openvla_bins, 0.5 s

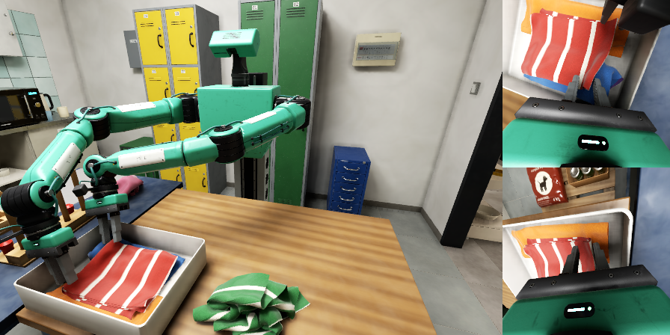R -450 269 577, 26 95 18, -92 19 33, 28. L -400 203 681, 18 98 -8, -95 20 24, 28. Base. Camera 516, 0 -93 -38

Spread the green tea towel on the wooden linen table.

126 124 127 128 128 128 66 127 124 127 128 128 128 65 128 128 128
